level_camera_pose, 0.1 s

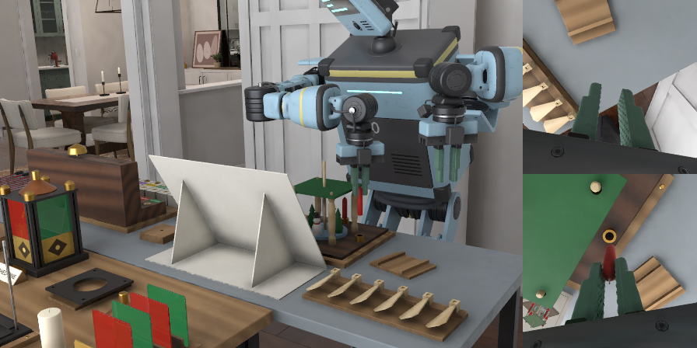R 234 398 1427, 0 100 0, 99 0 12, 13. L 388 318 1232, 0 100 0, 99 0 11, 20. Base. Camera 551, -1 24 97, 100 4 0
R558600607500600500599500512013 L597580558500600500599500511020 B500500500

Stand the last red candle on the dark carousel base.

R558608607500600500599500512000
